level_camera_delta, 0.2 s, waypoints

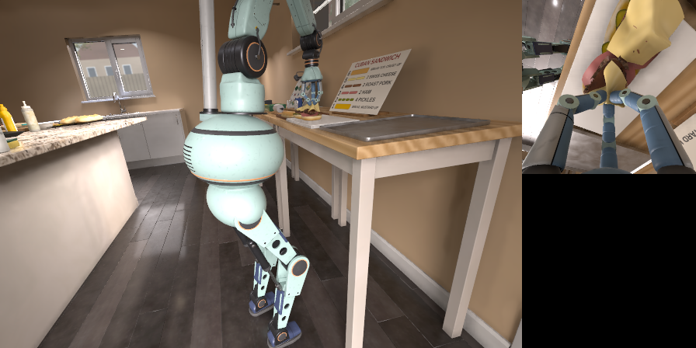R 232 58 1122, 0 100 0, 98 0 18, 4, tips 0 -11 145, 8 5 144, -9 5 144. Base. Camera 1028, -3 32 95, 100 9 0

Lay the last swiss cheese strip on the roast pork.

R499509500501500500496t500511494i488493493m513493492 B500500500
